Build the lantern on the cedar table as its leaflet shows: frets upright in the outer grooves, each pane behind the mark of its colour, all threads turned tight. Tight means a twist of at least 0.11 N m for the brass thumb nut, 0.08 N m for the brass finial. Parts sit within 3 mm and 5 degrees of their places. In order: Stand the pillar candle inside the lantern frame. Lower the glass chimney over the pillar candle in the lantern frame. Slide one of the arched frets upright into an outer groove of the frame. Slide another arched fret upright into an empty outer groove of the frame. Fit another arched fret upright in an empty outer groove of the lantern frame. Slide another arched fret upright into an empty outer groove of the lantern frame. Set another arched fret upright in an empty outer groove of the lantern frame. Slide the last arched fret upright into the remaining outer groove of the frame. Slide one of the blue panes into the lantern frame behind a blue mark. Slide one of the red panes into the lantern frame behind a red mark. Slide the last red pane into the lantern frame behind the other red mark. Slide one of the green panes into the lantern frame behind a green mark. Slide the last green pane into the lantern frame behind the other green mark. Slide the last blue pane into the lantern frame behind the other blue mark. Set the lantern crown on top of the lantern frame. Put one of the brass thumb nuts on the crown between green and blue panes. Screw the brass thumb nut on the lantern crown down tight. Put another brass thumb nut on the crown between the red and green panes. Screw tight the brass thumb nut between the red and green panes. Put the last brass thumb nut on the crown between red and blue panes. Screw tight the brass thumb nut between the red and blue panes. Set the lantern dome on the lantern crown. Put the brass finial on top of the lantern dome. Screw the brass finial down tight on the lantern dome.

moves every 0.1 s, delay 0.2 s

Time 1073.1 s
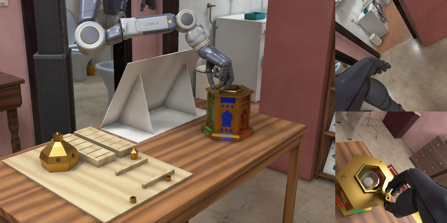C519 R545593577500600499600500493017t514531625i524563625m506563625r490541562l478540555e444549557 L478551789500600500452500412096t515512623i521394624m504394625r487393622l472396602e442559725

R498500498501453501500r500500502
R499499498500452500500
R500499499501450500500l500501501
R500498500501448501500
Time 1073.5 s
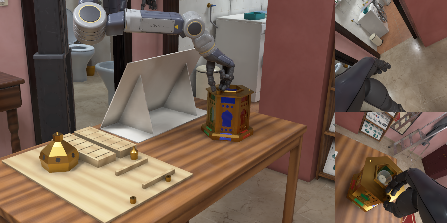C519 R544594577499600499580501560017t515531625i524563625m507563625r490541565l479538558e452535542 L478551789500600500452500412096t515512623i521394624m504394625r487393622l472396602e442559725

R501498501501445501500
R500499501501443500500e560477511
R500499500500441500500
R500498500500441500500
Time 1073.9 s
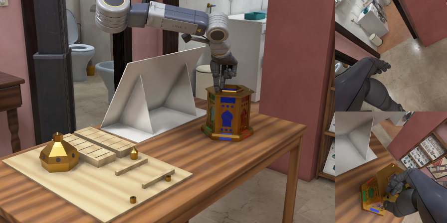C519 R545594577500600499513501599017t515531625i524563625m507563625r490541566l479539559e474527543 L478551789500600500452500412096t515512623i521394624m504394625r487393622l472396602e442559725

R500499501500441501500
R499501501499441501500e549480541
R499503500499449500500
R499504499499462500500
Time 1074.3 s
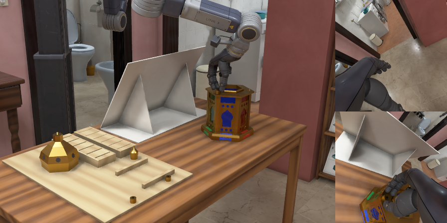C519 R545594577500600500432500573017t515531625i524563625m507563625r490541566l479539559e497518558 L478551789500600500452500412096t515512623i521394624m504394625r487393622l472396602e442559724

R498504499499478500500
R498501499499491500500
hold
hold
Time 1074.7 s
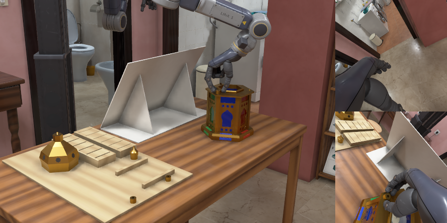C519 R545595577500600500406500533017t515531625i524563625m507563625r490541566l479539559e502516564 L478551789500600500452500412096t515512623i521394624m504394625r487393622l472396602e442559725

R499500500
hold
Rt500506500i499496500m500495500
hold
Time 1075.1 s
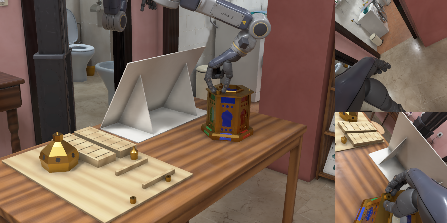C519 R545595577500600499405500533017t515531625i524563625m507563625r490541566l479539559e503516565 L478551789500600500452500412096t515512623i521394624m504394625r487393622l472396602e442559725

Rt500506500i500496501m500494500
Rt500501500i500501500m500494500
Rt501505498i500498499m500498499
Rt501510497i499496498m499497498r500500498l500500499
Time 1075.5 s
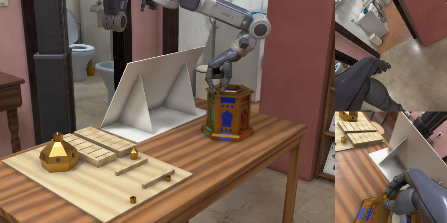C519 R545595577500600499406500533010t514534625i524560626m507559626r490541566l479539559e503516565 L478551789500600500452500412096t515512623i521394624m504394625r487393622l472396602e442559725

R499500499500503500500t501511497r500500497l500500497
R498500499500517500500l501500497
R497500500500533500500t502509497m500497498r500500497
R497500500501545499500t503509497i499495499r500500497l501501498e474509471
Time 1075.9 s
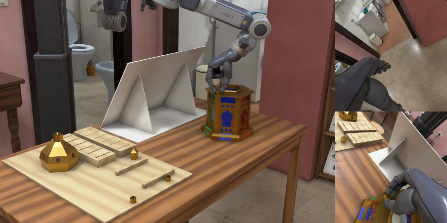C519 R545596577500600499407500537007t514536625i524560625m506557625r490541564l479539557e502517563 L478551789500600500452500412096t515512623i521394624m504394625r487393622l472396602e442559725

R497500500501552499500t503511497m500497499l500500498
R497500500501556500500t503512496i499495498m500497499r500500497l500500498e454517465
R497500501501557500500t504513496l500500498
R497500501500556499500r500501497l500501498
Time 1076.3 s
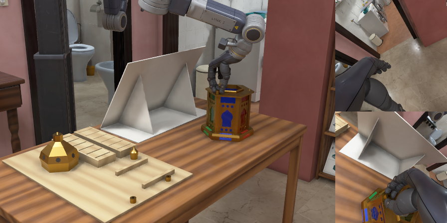C519 R545596576500600499452501588007t513536624i524559625m506557625r490540561l479540555e487522550 L478551789500600500452500412096t515512623i521394624m504394625r487393622l472396602e442559724

R497500502500556499500l500501498e441522483
R497500502500555499500r500501498
R497500502501553499500
R498500503501549499500r499501499l500501499e459515502
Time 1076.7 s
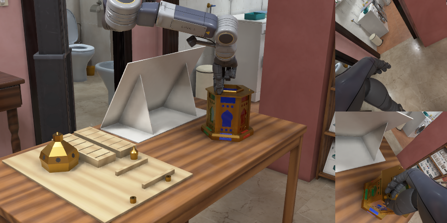C519 R545596576500600498534502594006t513536624i524559625m506557625r490541558l479541552e462532542 L478551789500600500452500412096t515512623i521394624m504394625r487393622l472396602e442559724

R498500503501545499500
R499500504500543499500
R499500504500544500500i499494498m500496498r500501499
R500500504500545499500
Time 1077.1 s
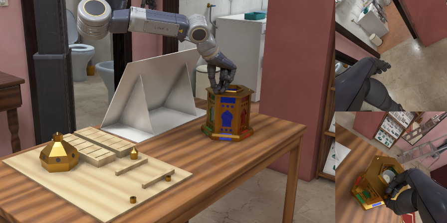C519 R545596576500600499587501549006t513537624i524559625m506557625r490542557l478542551e447539545 L478551789500600500452500412096t515512623i521394624m504394625r487393622l472396602e442559724

R501500504500547499500
R501499503500550499500
R501499503500552499500
R501499502499553499500e526512530
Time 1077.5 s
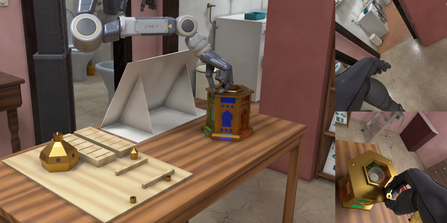C519 R544596576499600500598501482006t513536624i524558624m506557624r490543556l478542551e444553564 L478551789500600500452500412096t515512623i521394624m504394625r487393622l472396602e442559724

R501499502499554499500t506513496i499496499
R501499501499555499500e550493504
R501499501500551499500
R502498500500544499500
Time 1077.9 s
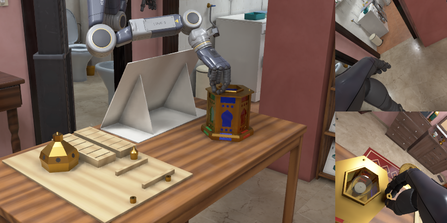C519 R544596577500600500556500417006t513536624i524558625m506557625r490543556l478542551e458555573 L478551789500600500452500412096t515512623i521394624m504394625r487393622l472396602e442559725

R501498500500530500500
R501498500499513500500
hold
hold
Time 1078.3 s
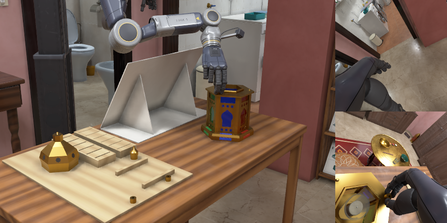C519 R545596577500600500505500400006t514537624i524559625m506558625r490543556l478542551e471552575 L478551789500600500452500412096t515512623i521394624m504394625r487393622l472396602e442559725

Rt504509498i499496499m500496499
R501498500500498500500t501503500i500499500m500499500
R501496500500491500500t500499500i500501500m500501500
R501494500500481500500t500498500i500502500m500502500e485503492
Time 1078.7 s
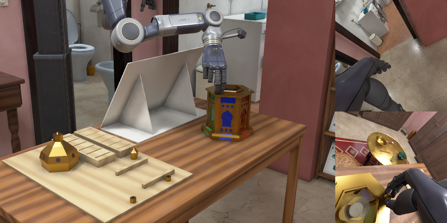C519 R545596577500600499504499400007t514537624i524559625m506558625r490543556l478542551e471552575 L478551789500600500452500412096t515512623i521394624m504394625r487393622l472396602e442559725

R501494499500464500500t500497499i500503499m500503499e468507489
R499495499501449500500t500497499m500502499e453510491
R497497500501443500500i500501500e448509495
R498498501500443500500t500497500r500500503l500499503
